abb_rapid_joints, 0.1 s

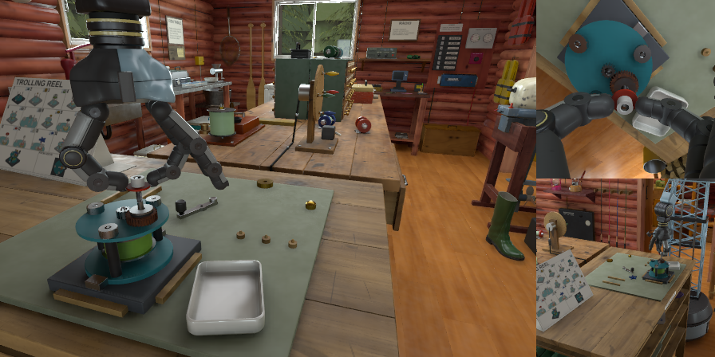R joints -16 73 -22 79 37 35 118, 817 20 1056, 0 -1 -100, -78 -63 0, 22, tips 0 -25 158, 30 106 171, 0 21 160, -30 107 170. Torso joints 939. Camera 551 377 1223, 21 -91 -35, -97 -23 1
MoveAbsJ [-15.6,72.9,-22.1,79.0,37.5,35.3,117.9], vmax, fine, tool0;
g_MoveTo 22.2;
Set_thumb [0.0,-24.6,157.7];
Set_index [30.3,106.4,170.6];
Set_middle [0.0,20.9,160.0];
Set_ring [-30.3,106.6,170.0];
Set_torso [939.1];

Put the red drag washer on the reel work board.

MoveAbsJ [-16.1,70.5,-22.6,81.0,37.0,36.1,117.8], vmax, fine, tool0;
g_MoveTo 7.2;
Set_thumb [0.0,-22.7,157.2];
Set_index [30.3,106.3,170.1];
Set_middle [0.0,18.0,158.8];
Set_ring [-30.3,106.5,170.2];
